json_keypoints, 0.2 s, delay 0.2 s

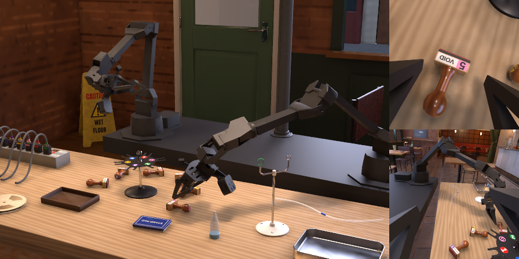R 320 -303 292, -2 100 -5, 94 3 33, 66. L 537 13 50, 15 -56 -81, -98 -17 -7, 58. Camera 1800 867 689, -81 -52 -28, -54 84 -1
{"right": {"points": [322.3, -422.4, 297.3, 279.6, -303.9, 277.3, 360.6, -301.1, 306.0]}, "left": {"points": [518.8, 80.0, 147.8, 498.5, 6.1, 47.6, 575.2, 19.0, 52.9]}}

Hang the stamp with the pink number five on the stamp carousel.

{"right": {"points": [322.4, -422.3, 297.3, 279.7, -303.9, 277.3, 360.7, -301.1, 306.0]}, "left": {"points": [524.9, 71.9, 131.7, 505.1, -2.4, 31.6, 581.9, 10.2, 37.5]}}
